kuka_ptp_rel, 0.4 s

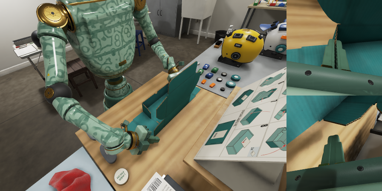R joints 45 33 -48 57 121 -60 13, 583 -201 40, 31 73 -61, 2 64 77, 0. L joints 9 26 -32 101 7 -27 -147, 520 141 63, 84 -37 -39, -39 -92 1, 2. Torso joints 343. Base. Camera 769 -422 591, -53 49 -69, 72 69 -7

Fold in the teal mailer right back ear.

R: PTP_REL {A1 -1.63, A2 -0.27, A3 -2.03, A4 6.26, A5 -5.61, A6 5.84, A7 5.13}
L: PTP_REL {A1 -0.07, A2 -0.10, A3 0.02, A4 0.14, A5 -0.09, A6 -0.17, A7 -0.01}
L: GRIP(0.3)
